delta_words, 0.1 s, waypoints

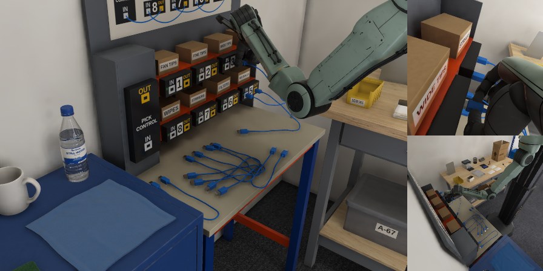R 154 462 1386, -21 94 27, 71 -5 71, 3, tips 22 40 128, 25 70 131, 8 54 76, -14 52 67. Base. Camera 714, 1 48 88, 100 -2 0

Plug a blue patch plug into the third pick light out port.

R left 10 up 1 away 6 ccw 1 tipright 1 close 3t504519490i503481488m500500500r500500500 B500500500
